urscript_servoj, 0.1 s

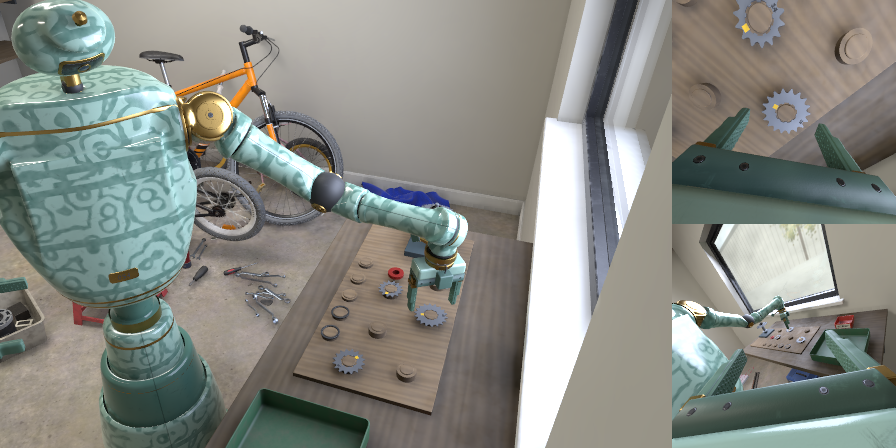R joints 22 48 -13 114 -73 73 -70, 402 -153 351, 7 99 -7, 98 -9 -19, 110. L joints 31 46 9 54 75 -120 -1, 398 627 74, -3 -2 -100, 19 98 -2, 92. Torso joints 437. Base. Camera 1153 25 919, -75 35 -56, 43 90 0
servoj([0.3911, 0.8385, -0.2318, 1.9872, -1.2733, 1.2721, -1.2154]) # right
rq_move(0) # right
servoj([0.5382, 0.8023, 0.1504, 0.9378, 1.3036, -2.0865, -0.0164]) # left
rq_move(43) # left
set_torso([0.437])
set_base([0.000, 0.000, 0.0000])

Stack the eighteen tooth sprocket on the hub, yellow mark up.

servoj([0.3914, 0.8381, -0.2322, 1.9864, -1.2732, 1.2726, -1.2161]) # right
servoj([0.5332, 0.7986, 0.1485, 0.9295, 1.2877, -2.0547, -0.0328]) # left
